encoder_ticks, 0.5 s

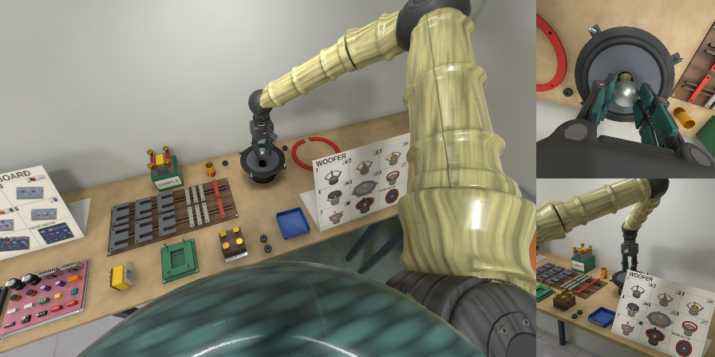R joints 111 33 39 96 -73 -50 48, 778 -227 159, 1 0 -100, -2 100 0, 39. Torso joints 784. Base. Head -19 52. Camera 121 -25 845, 58 -20 -79, -33 -94 0
3314,2424,2486,3142,1218,1477,2590,39,784,0,0,2048,1830,2640

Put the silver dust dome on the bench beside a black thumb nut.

3387,2432,2462,3293,1172,1490,2714,35,782,0,0,2048,1830,2640
